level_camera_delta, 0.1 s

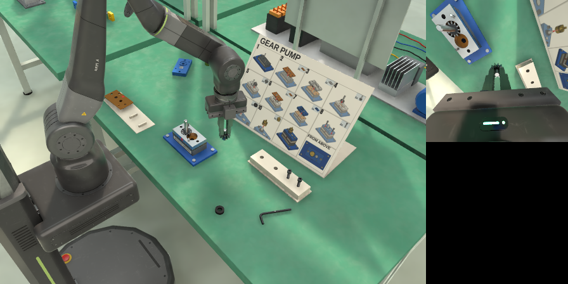R 43 758 833, 0 100 0, 96 0 27, 11. Base. Camera 879, 1 70 72, 100 -1 0

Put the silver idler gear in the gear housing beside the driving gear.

R442495524500507500489 B500500500
